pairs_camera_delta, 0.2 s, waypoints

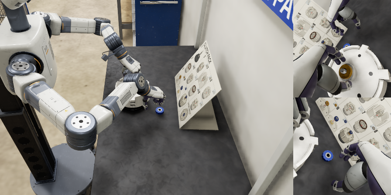R 29 34 1188, -1 74 68, 85 -35 39, 60, tips 15 10 124, 24 84 125, 6 85 126, -10 40 66, -22 39 60. L -76 -81 1264, -1 74 68, -88 -32 34, 50, tips 15 -15 124, 24 -80 125, 6 -80 125, -10 -41 59, -22 -40 53. Base. Camera 939, 1 -74 -67

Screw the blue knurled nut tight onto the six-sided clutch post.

R: position x=+0 y=+0 z=+0 grip=+1 thumb thumb_x=+0 thumb_y=+0 thumb_z=+0 index index_x=+0 index_y=+0 index_z=+0 middle middle_x=+0 middle_y=-1 middle_z=+0 ring ring_x=+0 ring_y=+0 ring_z=+0 little little_x=+0 little_y=+0 little_z=+0 | L: position x=+0 y=-1 z=-1 grip=+2 thumb thumb_x=+0 thumb_y=+3 thumb_z=+0 index index_x=+0 index_y=+0 index_z=+0 middle middle_x=+0 middle_y=+1 middle_z=+0 ring ring_x=+0 ring_y=+1 ring_z=+6 little little_x=+1 little_y=+0 little_z=+3 | base forward=+0 left=+0 turn_left=+0.0
